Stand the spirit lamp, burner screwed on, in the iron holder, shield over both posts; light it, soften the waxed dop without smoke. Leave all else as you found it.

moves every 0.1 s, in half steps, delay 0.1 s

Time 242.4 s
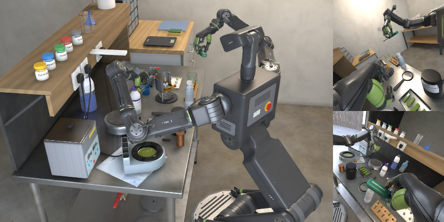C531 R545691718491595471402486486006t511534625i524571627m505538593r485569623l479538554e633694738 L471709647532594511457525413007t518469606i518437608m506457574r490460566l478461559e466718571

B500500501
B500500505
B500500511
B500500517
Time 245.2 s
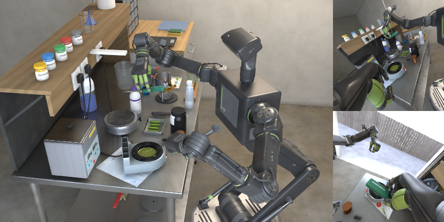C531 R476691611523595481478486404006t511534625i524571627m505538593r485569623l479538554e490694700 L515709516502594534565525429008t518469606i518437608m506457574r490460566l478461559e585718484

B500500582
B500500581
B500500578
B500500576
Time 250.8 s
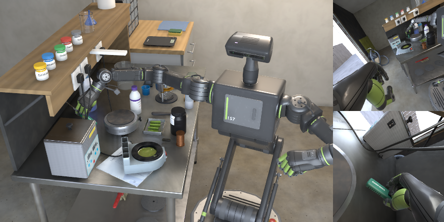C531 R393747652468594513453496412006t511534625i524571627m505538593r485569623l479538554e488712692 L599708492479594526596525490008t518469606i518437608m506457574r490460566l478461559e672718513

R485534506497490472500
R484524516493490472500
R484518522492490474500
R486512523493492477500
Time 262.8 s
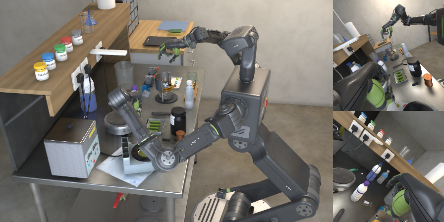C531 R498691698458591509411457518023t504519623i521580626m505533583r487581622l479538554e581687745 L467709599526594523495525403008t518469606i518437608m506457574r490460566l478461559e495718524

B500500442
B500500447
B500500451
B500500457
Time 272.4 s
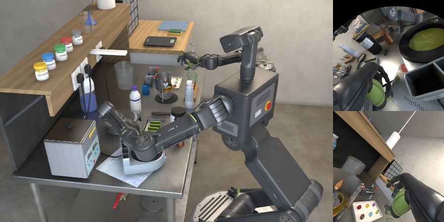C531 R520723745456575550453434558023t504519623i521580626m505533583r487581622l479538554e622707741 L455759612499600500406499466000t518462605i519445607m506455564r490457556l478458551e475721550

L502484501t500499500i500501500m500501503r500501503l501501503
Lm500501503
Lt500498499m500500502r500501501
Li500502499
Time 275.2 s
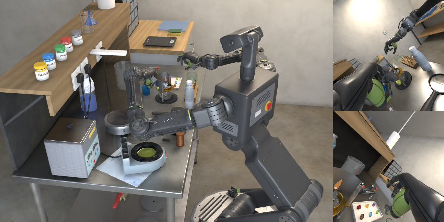C531 R520723746456575550453434558023t504519623i521580626m505533583r487581622l479538554e622707741 L479723687516591537459540418000t518461606i519444608m507455563r490457556l478459551e469723583

L505490597498478480500
L490488598497480484500
L478486596496484486500
L471484592496484488500
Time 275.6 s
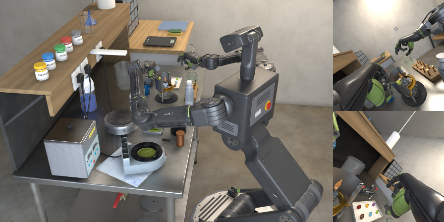C531 R520723746456575550453434558023t504519623i521580626m505533583r487581622l479538554e622707741 L480720708523590538477543412000t518461606i519444608m507455563r490457556l478459551e471721600

L467482592496484488500
L465482585497486491500
L478490552497492495500
hold
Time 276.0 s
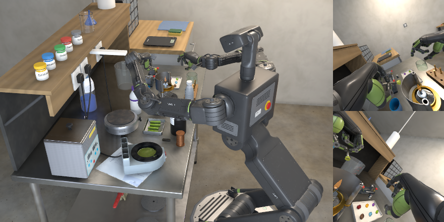C531 R520723746456575550453434558023t504519623i521580626m505533583r487581622l479538554e622707741 L474717727527589537490541409000t518461606i519444608m507455563r490457556l478459551e478712619

L497498497
Lt500497498i500503499
Lt500498499i500502499m500500502r500501502l501500502
Lm500501503r500502503l501501502
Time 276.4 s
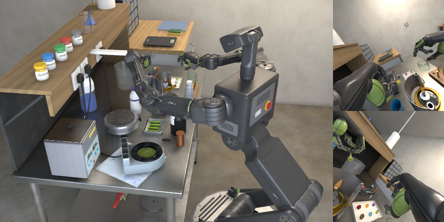C531 R520723746456575550453434558023t504519623i521580626m505533583r487581622l479538554e622707741 L473717727527589537490541409000t518461606i519444608m507455563r490457557l478459551e479711622

Lm500501504l501501503
L500498494r500501502
hold
hold
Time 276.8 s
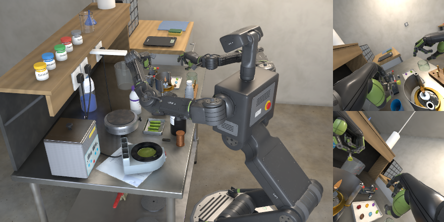C531 R520723746456575550453434558023t504519623i521580626m505533583r487581622l479538554e622707741 L473717727527589537490541409000t518461606i519444608m507456567r490459560l479460554e479711622

hold
L517504493
L535510489
L544514488e491520478
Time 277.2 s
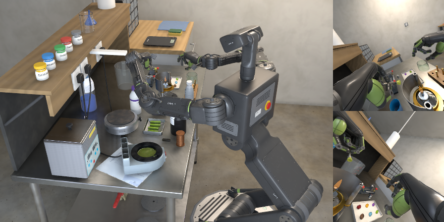C531 R520723746456575550453434558023t504519623i521580626m505533583r487581622l479538554e622707741 L475718727527589537490541409000t518461606i519444608m507456567r490459560l479460554e478712621

L542512489
L537514491
L530518491
L526518492
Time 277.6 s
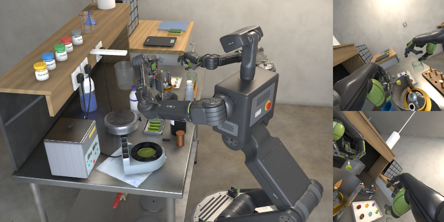C531 R520723746456575550453434558023t504519623i521580626m505533583r487581622l479538554e622707741 L484722725527589537490541409000t518461606i519444608m507456567r490459560l479460554e477716617

L522516492
L512510496
hold
hold
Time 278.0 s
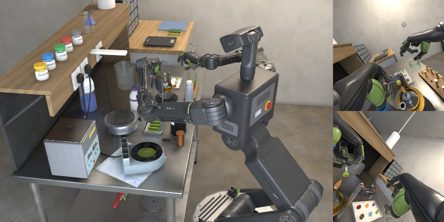C531 R520723746456575550453434558023t504519623i521580626m505533583r487581622l479538554e622707741 L487725724527589537490541409000t518461606i519444608m507456567r490459560l479460554e476719615

hold
hold
hold
hold
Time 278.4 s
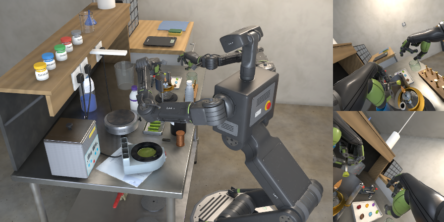C531 R520723746456575550453434558023t504519623i521580626m505533583r487581622l479538554e622707741 L487725724527589537490541409000t518461606i519444608m507456567r490459560l479460554e477719615

hold
hold
hold
L501498496
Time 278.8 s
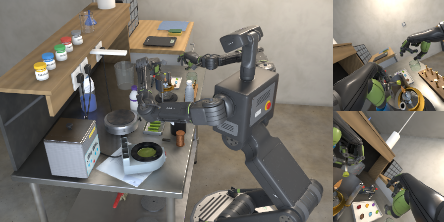C531 R520723746456575550453434558023t504519623i521580626m505533583r487581622l479538554e622707741 L487725724527589537490541409000t518461606i519444608m507456567r490459560l479460554e477719615

hold
hold
hold
hold
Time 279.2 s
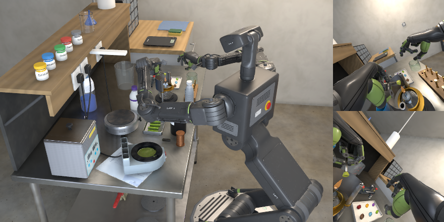C531 R520723746456575550453434558023t504519623i521580626m505533583r487581622l479538554e622707741 L487725724527589537490541409000t518461606i519444608m507456567r490459560l479460554e477719615

hold
hold
hold
hold
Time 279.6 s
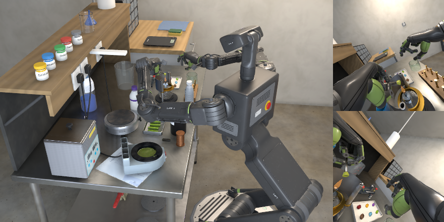C531 R520723746456575550453434558023t504519623i521580626m505533583r487581622l479538554e622707741 L487725724527589537490541409000t518461606i519444608m507456567r490459560l479460554e477719615

hold
hold
hold
hold
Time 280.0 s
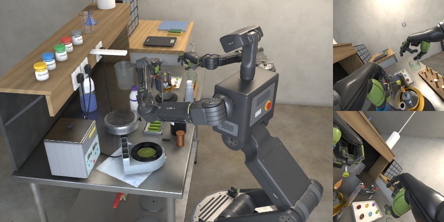C531 R520723746456575550453434558023t504519623i521580626m505533583r487581622l479538554e622707741 L487725724527589537490541409000t518461606i519444608m507456567r490459560l479460554e477719615

hold
hold
hold
hold
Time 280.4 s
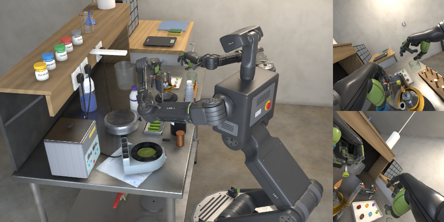C531 R520723746456575550453434558023t504519623i521580626m505533583r487581622l479538554e622707741 L487725724527589537490541409000t518461606i519444608m507456567r490459560l479460554e477719615

hold
hold
hold
hold
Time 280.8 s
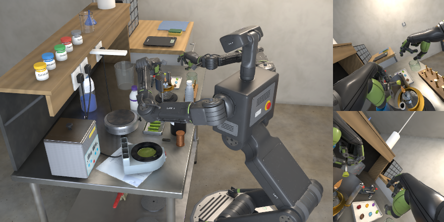C531 R520723746456575550453434558023t504519623i521580626m505533583r487581622l479538554e622707741 L487725724527589537490541409000t518461606i519444608m507456567r490459560l479460554e477719615

hold
hold
hold
hold
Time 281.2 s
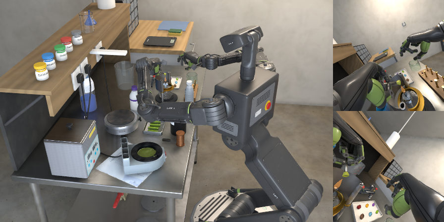C531 R520723746456575550453434558023t504519623i521580626m505533583r487581622l479538554e622707741 L487725724527589537490541409000t518461606i519444608m507456567r490459560l479460554e477719615

hold
hold
hold
hold
